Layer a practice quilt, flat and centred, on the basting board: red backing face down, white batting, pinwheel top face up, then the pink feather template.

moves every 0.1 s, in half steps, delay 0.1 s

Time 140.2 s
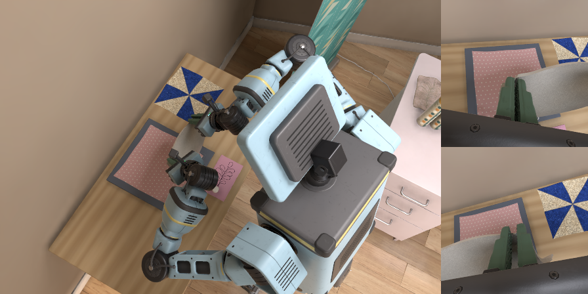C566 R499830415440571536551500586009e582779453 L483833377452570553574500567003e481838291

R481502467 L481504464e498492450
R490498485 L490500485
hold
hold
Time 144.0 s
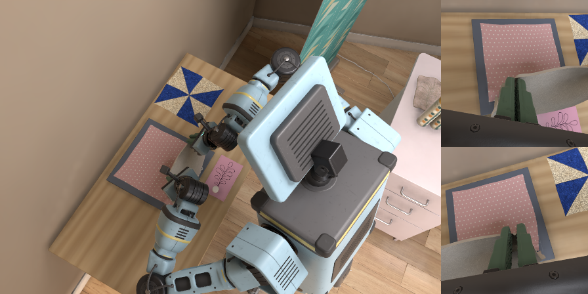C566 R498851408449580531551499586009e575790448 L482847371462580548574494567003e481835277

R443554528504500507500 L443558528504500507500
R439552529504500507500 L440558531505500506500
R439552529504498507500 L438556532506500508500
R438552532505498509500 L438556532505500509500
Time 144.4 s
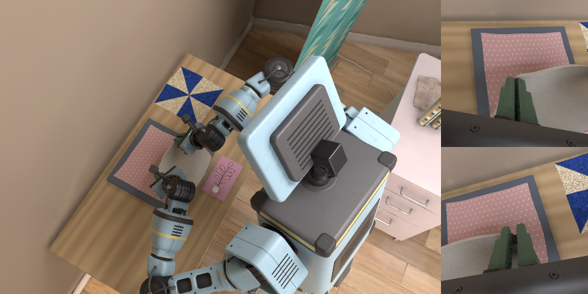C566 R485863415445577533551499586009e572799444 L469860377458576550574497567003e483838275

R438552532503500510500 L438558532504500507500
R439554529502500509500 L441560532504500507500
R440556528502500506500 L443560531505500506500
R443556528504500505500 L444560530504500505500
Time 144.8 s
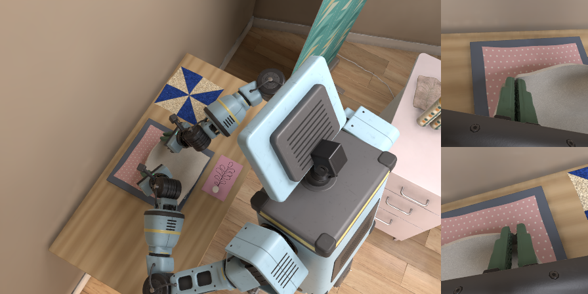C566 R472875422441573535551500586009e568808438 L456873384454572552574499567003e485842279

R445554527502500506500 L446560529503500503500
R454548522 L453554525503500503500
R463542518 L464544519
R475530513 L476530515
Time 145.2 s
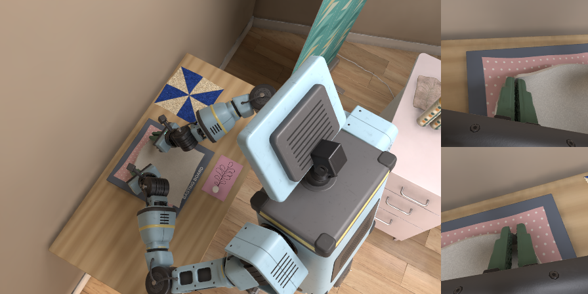C566 R462886427439571536551500586009e563817428 L446885389453571552574499567003e486845284

R484518508501500502500 L485518510
R491508505 L494508505
hold
hold
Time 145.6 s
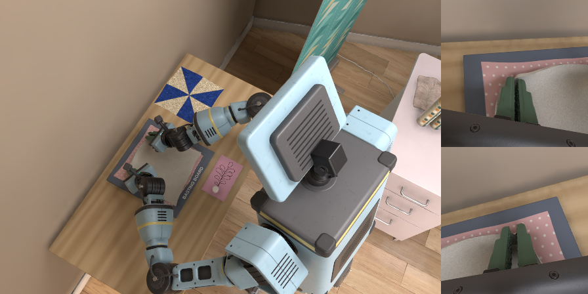C566 R460889428439570536551500586009e562819424 L444888390453571553574499567003e487845286

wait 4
R500504500500502500500 L496506501500502500500
R498510501500504500500 L493512504
R497518503500506500500 L488516504498506501500
R497520503500506500529 L487518506498508501535
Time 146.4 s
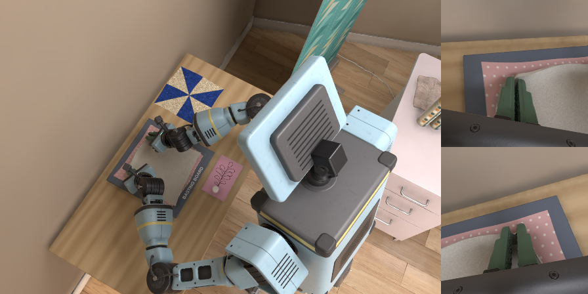C566 R460890428440570537553500585009e562821422 L443889391453571553575500566003e486845287

R498516504499504498500 L486516501
R502510509499504498500 L487514497500502500500
R504510512 L489512493
R504508512 L489512493
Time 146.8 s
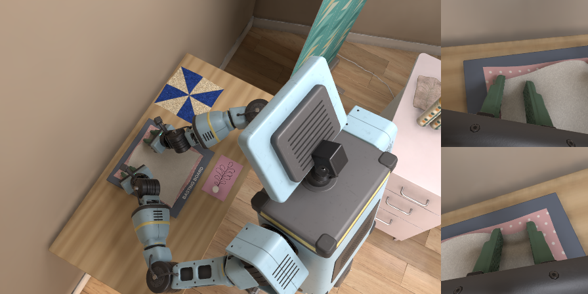C566 R460892429441571539555500583037e561822420 L440891391454570555577500564037e486845287

R507508518 L488510492
R506506521 L484508487
R506496521 L483498488
R508484519502502499503e504478527 L488486492
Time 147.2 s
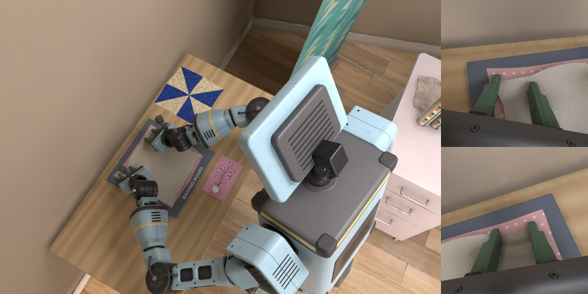C566 R461892431441571538555501584038e562822423 L438891390455570555577500563038e485844286

R518470522500500500500e514466548 L508472506498500501503
R536462525 L532462523
R560466536 L560466539
R577478543 L579476549e516522539
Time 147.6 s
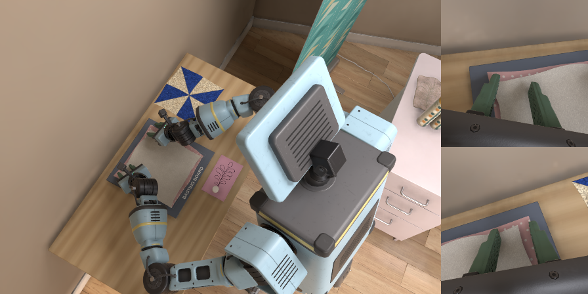C566 R466885436441571539555500583041e568814437 L442885392455570555577501563041e485844288

R582482547 L586480554
R585482547 L587482556500498500500
R586486546 L588486557
R586490548 L591490557
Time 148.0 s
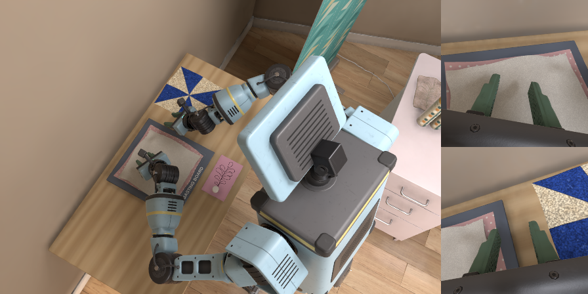C566 R485881447441571539555501583041e584809454 L461880404454570554577500564041e489849299

R586496548 L590494556
R586498546500498500500 L590496556
R585496547e581480542 L588496557
R586498548 L588498557
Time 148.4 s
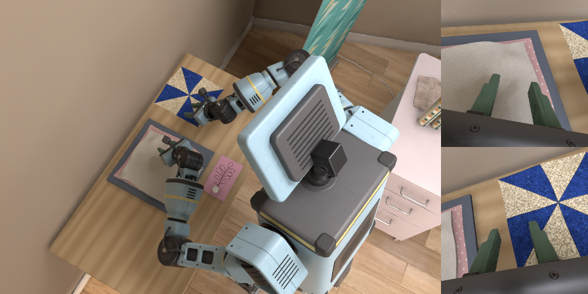C566 R504880457440571538554501584041e602805465 L481879417454570554577500564041e496853313

R585498547 L590496556500498500500
R586498546 L590496556e554512569
R585496547 L590496556
R585498547 L590498556
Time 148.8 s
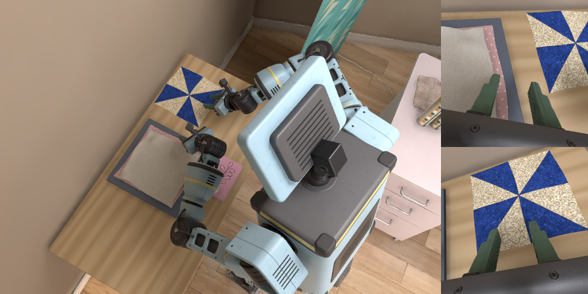C566 R523879467440571538554501584041e622803471 L501878430454571554576500565041e508855329

R584498545 L587496556
R579498544500498500500 L581496552
R562498535 L564498541
R542498523 L544500526
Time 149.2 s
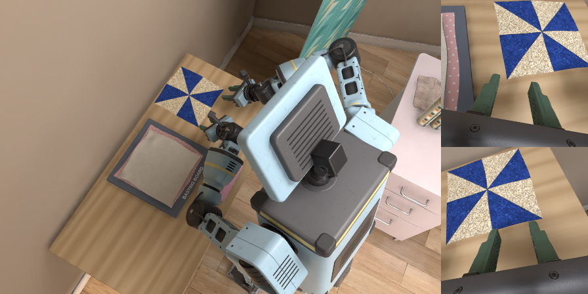C566 R541878477440571538554501584041e640801471 L519877441454570554576500565041e519853342

R519498510 L522500511
L505500503
R498502501
hold
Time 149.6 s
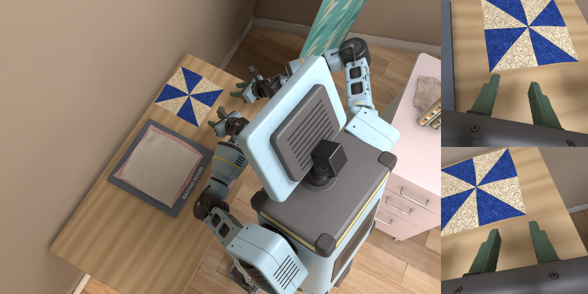C566 R545878479440571537553501584041e643800471 L524878444454571554576501565041e521852343

R498502501 L498502501
R489510506 L487510506
R478522511 L475522510
R464536519502502499500 L461536519
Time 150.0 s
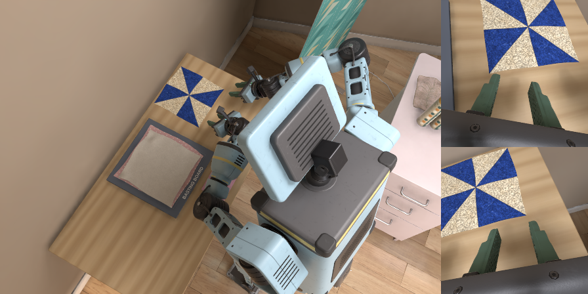C566 R543880480440571537554501584041e640801471 L522879445454571554576501565041e520852343

R453544525 L451544525
R451548525 L451546525
R456546523500502500500 L456542523
R471538516 L471536516
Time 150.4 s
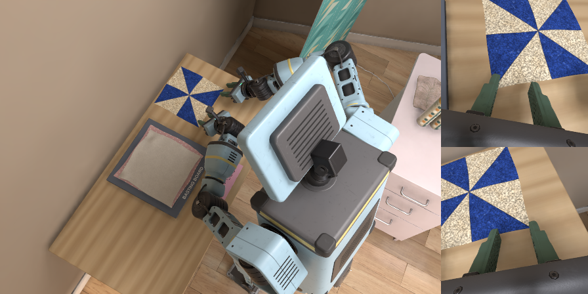C566 R533889485441571538554500584041e627807471 L511889450454571554576501565041e520850345

R485530507 L486530509502502499500
R494522502e482508497 L494522502
R498514501e489504499 L497516500500500500500
R500510500500500500497 L497510500500500500497
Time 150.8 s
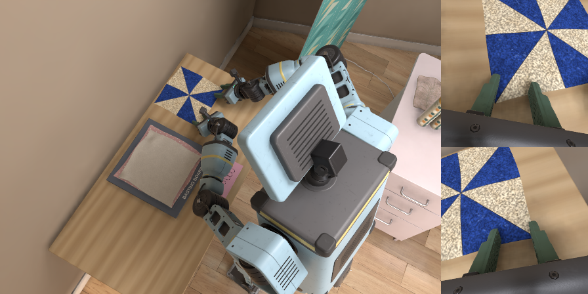C566 R530895487441570539555500584041e624810470 L508894452455570555577500564041e521850346

R500510500499500498509
hold
hold
hold
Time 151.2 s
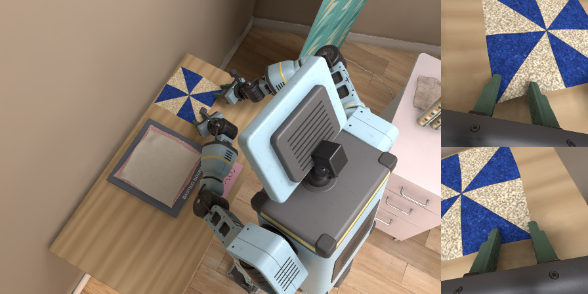C566 R530895487441570539555500584040e624810470 L508894452454570555577500564038e520850346

hold
R500510500499500498490 L500510503497498497490
R499510498499500498490 L501510504497498497490
R498510494499500498490 L502510506499500498490
R498510494499500498490 L502510506499500498490
R496510493499500498490 L504510507499500498490
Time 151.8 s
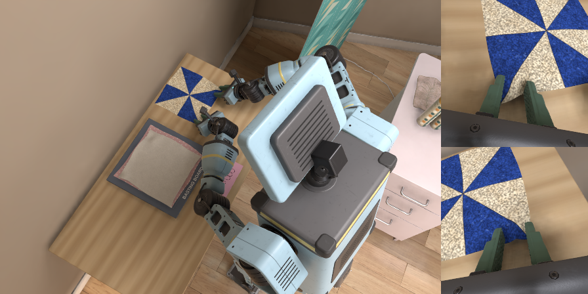C566 R529895486440570539555500584022e623810470 L509894453454570555577500564021e522850347

R501510494500500497490 L501510507499500498490
R499510496499500498491 L501510504499500498491
R503512500499500498495 L497510500497498500495
hold
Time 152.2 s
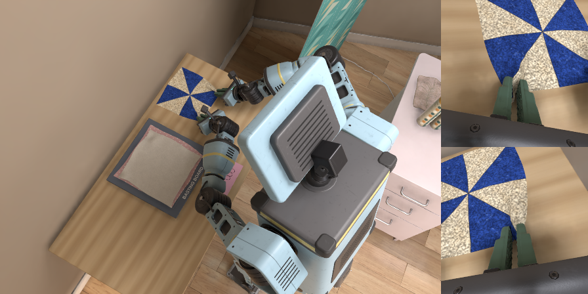C566 R528895485440570539555500584003e623811470 L510894454454570555577499564008e523849348

hold
hold
hold
R505502503 L495502497
R504492505 L495490497
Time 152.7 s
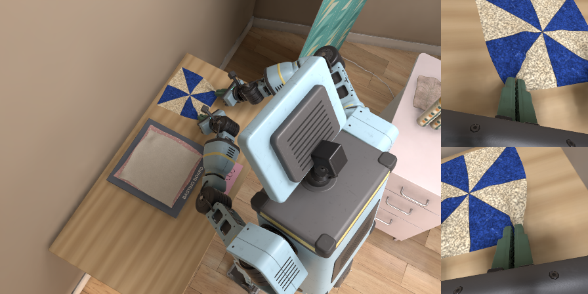C566 R528895484440570539554500584002e623810470 L510894454454570555577500564002e522849348

R501466507 L492464499
R498438510502502499495 L487438500
R492418512 L483420501
R489406514 L480408504
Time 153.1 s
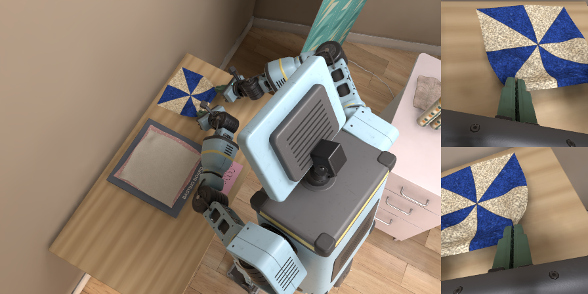C566 R527883485440570538554500584002e624802471 L508882455455570555577499564002e519846349

R487400519 L477402506
R487398519 L475398507
R485396517 L474396506
R483396517 L474398503
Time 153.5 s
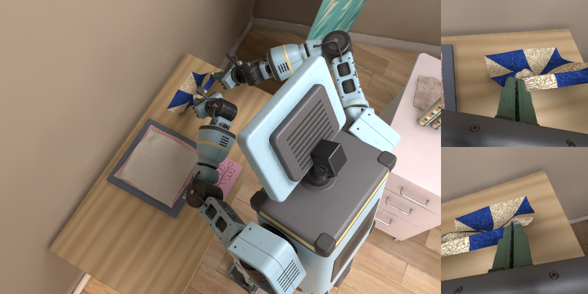C566 R523860488440570538554501584002e625789471 L504859457455570555577499564002e513837353

R477404506e488438492 L467404494
R468414495 L456414481
R453428477 L442430464e462480485
R441444460502500496500 L431446448e455494470
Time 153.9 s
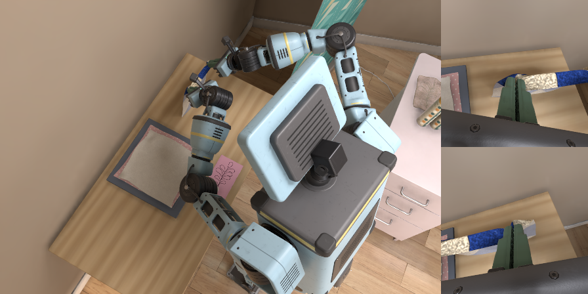C566 R515842485440570538554501584002e620777469 L496840454455570555577499564002e507830353

R434462451 L424462438
R433476446502502499500 L422476432
R432490445 L420490431
R429498444 L419498432
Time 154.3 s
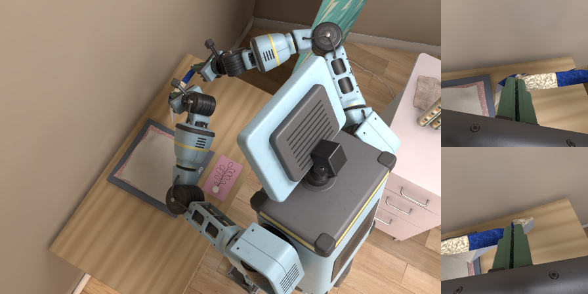C566 R499836472440571537554501584002e604774464 L480835441455570555577499564002e496831342

R428502443e420500462 L417502431
R429504444e422500458 L419504429
R429504444e424504454 L419504429
R430508443 L419506429
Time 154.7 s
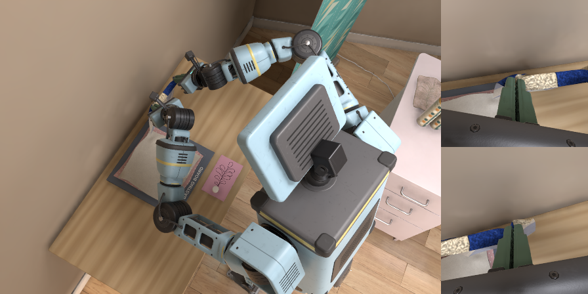C566 R482837458440571537554501584002e587775455 L464835427455570555577499564002e488833329

R429500444 L419500429
R429504444 L419506429e476504439
R429504444 L419504429e480502441
R429502444 L419504429e480496441
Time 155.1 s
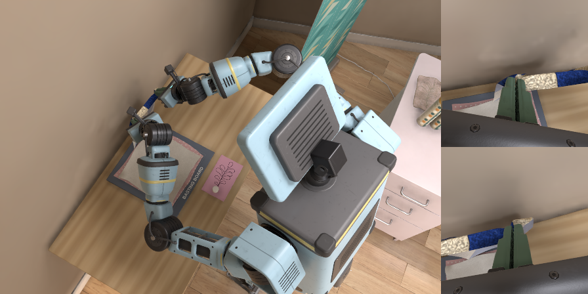C566 R466837445440571537554501584002e571779442 L447836414455570555577499564002e482834316

R431504448 L423502431e481494446
R438504453 L430504436
R454502465 L445502452
R471500480 L462500466
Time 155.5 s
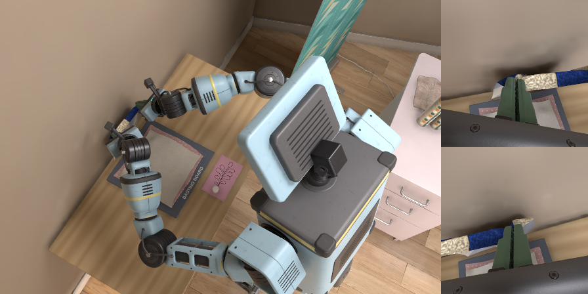C566 R452837433441571538554501584002e560785426 L433836402455570555577499564002e479833306

R486500496 L479500481
L491502489
hold
hold
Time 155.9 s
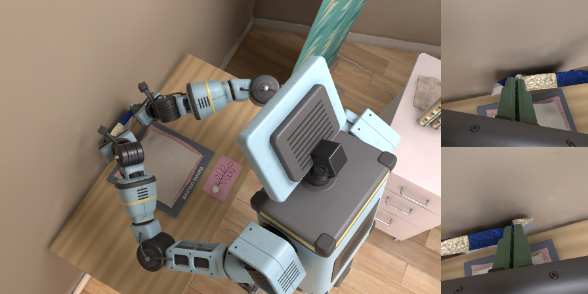C566 R450838431440571538554501584002e558787423 L431836400455570555577499564002e479832304

hold
hold
hold
hold
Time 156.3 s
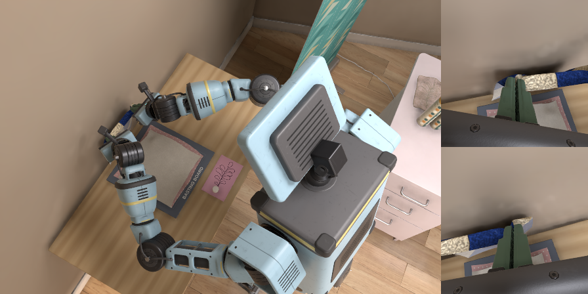C566 R450838431440571538554501584002e558787423 L431836400455570555577499564002e479832304

hold
hold
hold
hold
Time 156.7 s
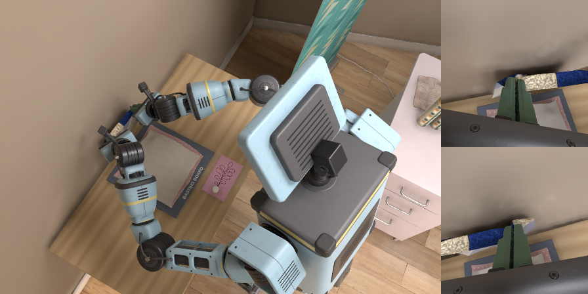C566 R450838431440571538554501584002e558787423 L431836400455570555577499564002e479832304

hold
hold
hold
R515510503 L506510488
R527522496 L519524482496498501500
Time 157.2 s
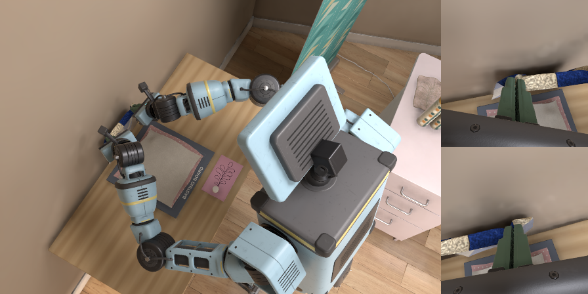C566 R450838431440571538554501584002e558786424 L431836400455570555577499564002e479833304

R542534489504502499500 L534538475
R556544483e518486532 L546546468
R565552478e518488532 L555552463
R569556477 L560556459
